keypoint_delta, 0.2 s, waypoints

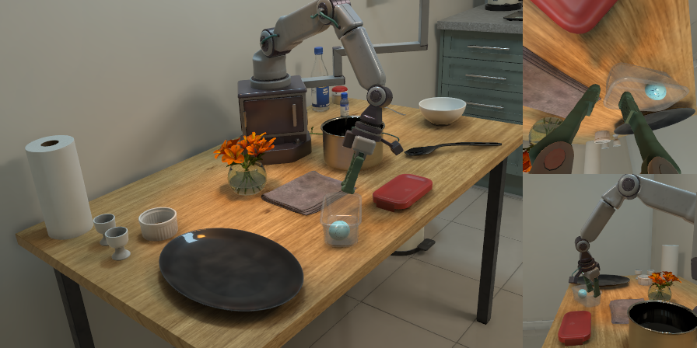R 162 577 1209, -36 92 -14, -11 -20 -97, 32. Camera 657, -3 40 91, 100 8 0

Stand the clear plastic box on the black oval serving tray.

R492526494498500501497500501
